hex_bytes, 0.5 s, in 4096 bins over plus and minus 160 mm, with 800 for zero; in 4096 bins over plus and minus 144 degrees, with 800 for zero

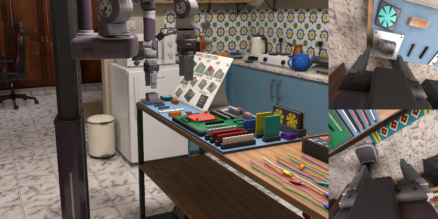R 72 216 1391, 0 100 0, 13 0 -99, 94. L -80 402 2238, 0 100 1, 39 1 -92, 78. Base. Camera 512, 0 24 97, 100 1 0

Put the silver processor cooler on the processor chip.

7FB7FF7FE80080080000080488795F8008008002B4800800800
